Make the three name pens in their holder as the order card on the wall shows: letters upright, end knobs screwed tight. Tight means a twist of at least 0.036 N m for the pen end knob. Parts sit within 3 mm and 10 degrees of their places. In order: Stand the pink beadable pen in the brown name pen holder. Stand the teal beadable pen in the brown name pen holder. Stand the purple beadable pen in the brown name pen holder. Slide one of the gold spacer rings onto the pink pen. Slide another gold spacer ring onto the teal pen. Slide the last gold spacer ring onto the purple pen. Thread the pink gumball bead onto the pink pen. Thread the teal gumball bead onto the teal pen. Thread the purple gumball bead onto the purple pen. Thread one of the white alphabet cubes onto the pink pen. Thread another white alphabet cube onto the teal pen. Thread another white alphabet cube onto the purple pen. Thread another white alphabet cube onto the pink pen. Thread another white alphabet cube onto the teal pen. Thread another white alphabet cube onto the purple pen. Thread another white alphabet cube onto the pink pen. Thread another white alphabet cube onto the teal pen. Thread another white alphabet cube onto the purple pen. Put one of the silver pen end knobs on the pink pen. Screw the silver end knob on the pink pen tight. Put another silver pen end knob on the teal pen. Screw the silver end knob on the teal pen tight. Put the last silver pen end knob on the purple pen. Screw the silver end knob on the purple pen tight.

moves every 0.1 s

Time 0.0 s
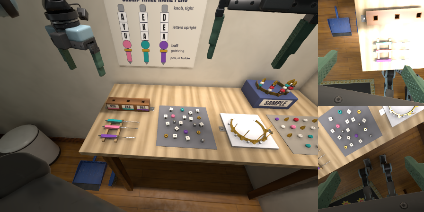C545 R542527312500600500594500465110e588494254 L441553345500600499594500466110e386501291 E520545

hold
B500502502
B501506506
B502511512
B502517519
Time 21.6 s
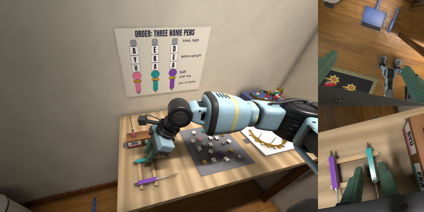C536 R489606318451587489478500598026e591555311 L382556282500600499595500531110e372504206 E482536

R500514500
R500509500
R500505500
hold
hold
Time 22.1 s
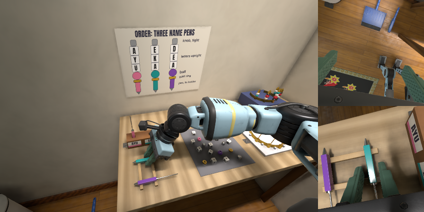C536 R489611318451587489478500598026e591557311 L382556282500600499595500531110e372504206 E482536

R500499500500500500474
hold
hold
hold
hold
hold
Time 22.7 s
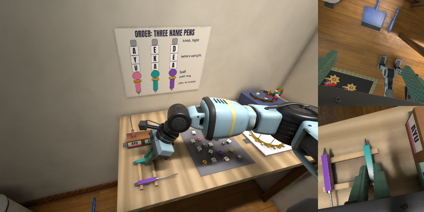C536 R489610318451587489478500598010e591557311 L382556282500600499595500531110e372504206 E482536

R500487501502499499500
R501475502504497497500e499483503
R502477505510491493500e490477506
R503486509517486490500
R503490511520484488500
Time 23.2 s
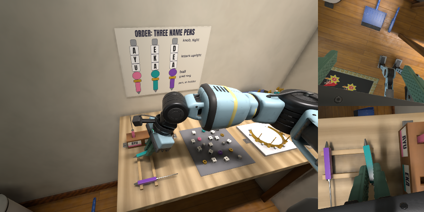C536 R490601321462593500462485591010e588549313 L382556282500600499595500531110e373504206 E482536

R503491511520483487500
R504492511520483487500
R504492512521483487500
R503492512521483487500
R502491511520484487500e484481501
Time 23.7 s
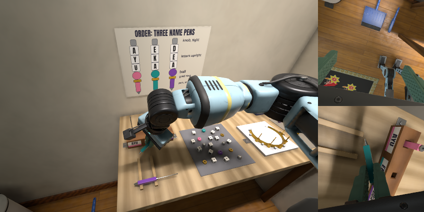C536 R492597327482595527431468565010e579539315 L382556282500600499595500531110e373504206 E482536

R502490511520484488500e486481500 Le500499500
R501490512520483488500e488483500
R502492511520483487500e489487500
R501487512521484488500e490485499
R501489511520484488500e489485498
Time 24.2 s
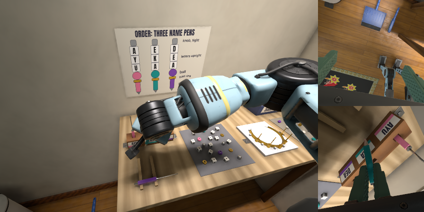C536 R492591334490581557408470527010e573531315 L382556282500600499595500531110e373504206 E482536

R500489511520483487500
R499489511520483487500
R499488510520483488500
R500488510520484488500
R499489510519485489500
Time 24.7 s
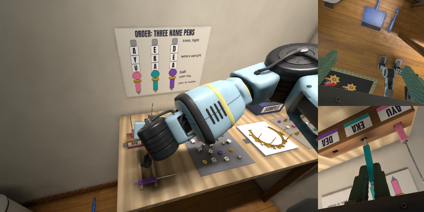C536 R492584339486558580401491489010e569524314 L382556282500600499595500531110e372504206 E482536

R497495513514488491500
R496501515509493495500
R498506511504497498500
R499508505
hold
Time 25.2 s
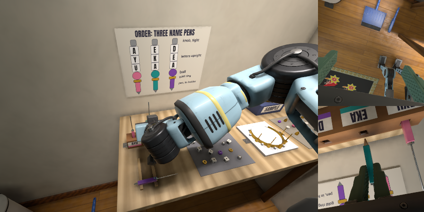C536 R491586345482550585402500479010e568524314 L382556282500600499595500531110e372504206 E482536

R500501500
hold
hold
R501504498500499500500
R501509496
R501512497499499500500
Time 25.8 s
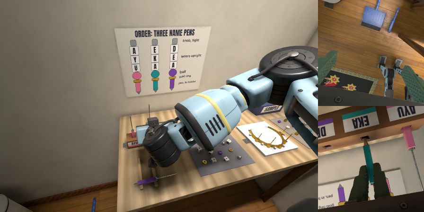C536 R491588344481550585403500478010e568525314 L382556282500600499595500531110e372504206 E482536

R500511499
R500509500500500500500
R500507500
R500506500
R500506500
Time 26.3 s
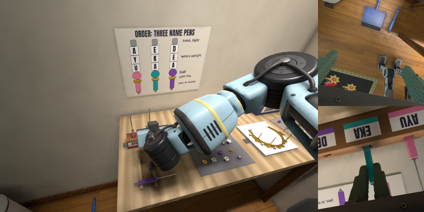C536 R491592344480549585403500478010e568528315 L382556282500600499595500531110e372504206 E482536

R500506500
R500505500
R500502499
hold
hold
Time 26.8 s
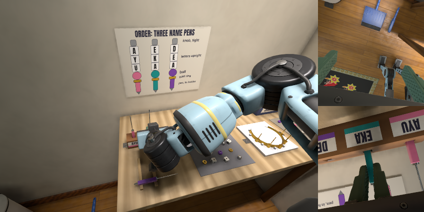C536 R491594344480550584403500478010e567530315 L382556282500600499595500531110e373504206 E482536

R500506499e496501500
R500511499e497503501
R501511500
R501508500499500500516
hold
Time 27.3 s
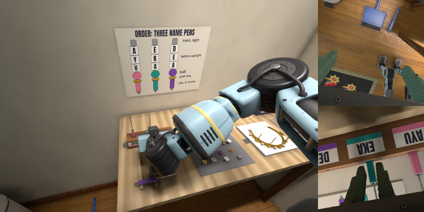C536 R491598344480550584403500477025e566532315 L382556282500600499595500531110e373504206 E482536

hold
hold
R500500500
hold
hold
R502491490
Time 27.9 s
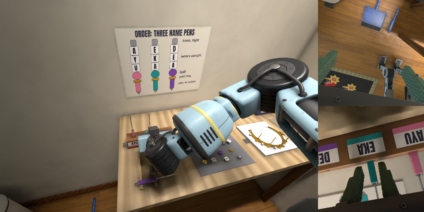C536 R491598344480550584403500477026e566532315 L382556282500600499595500531110e372504206 E482536

R505484479498502501500
R506485474492507505500
R505491474485512509500
R504498478481516511500
R503503482480517512500
